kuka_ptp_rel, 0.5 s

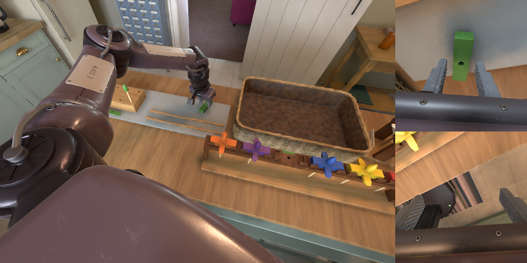R joints 140 50 -141 94 -80 29 122, 495 -364 1175, 0 0 -100, 0 -100 0, 110. L joints 89 46 -118 67 -47 3 116, 629 378 932, 29 1 -96, -3 100 0, 40. Torso joints 838. Base. Head 36 54. Camera 115 43 1542, 47 35 -81, 59 -80 0

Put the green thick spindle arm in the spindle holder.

R: PTP_REL {A1 0.07, A2 0.07, A3 0.00, A4 0.10, A5 -0.02, A6 -0.04, A7 0.03}
L: PTP_REL {A1 -3.24, A2 -2.52, A3 0.26, A4 -4.51, A5 2.16, A6 0.93, A7 -0.78}
